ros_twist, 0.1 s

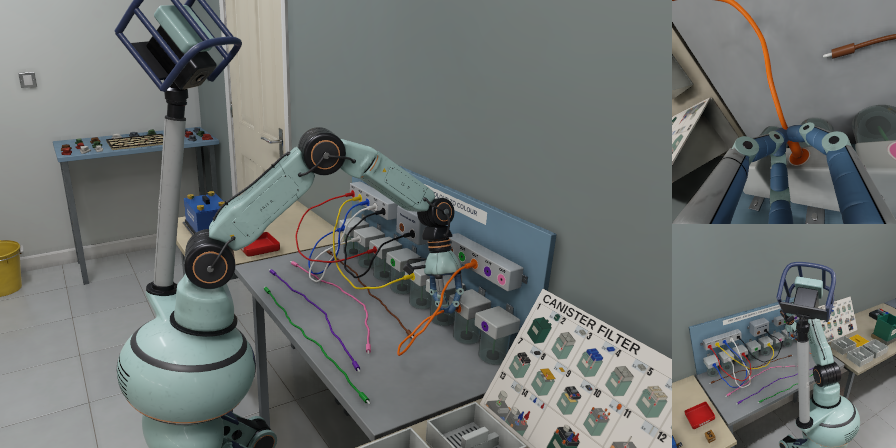R 506 -252 115, -5 -35 -94, 82 52 -24, 0, tips 0 -1 147, 9 6 144, -8 -3 147. Base. Camera -396 -1257 871, 46 81 -37, 87 -49 0

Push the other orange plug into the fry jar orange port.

twist: {linear: {x: 0.000, y: 0.000, z: 0.000}, angular: {x: 0.00, y: 0.00, z: 0.00}}
gripper: {position: 0.064}
thumb: {thumb_x: 0.000, thumb_y: 0.000, thumb_z: 0.000}
index: {index_x: 0.000, index_y: 0.000, index_z: 0.000}
middle: {middle_x: 0.000, middle_y: 0.000, middle_z: 0.000}
cmd_vel: {linear: {x: 0.005, y: 0.000}, angular: {z: 0.00}}
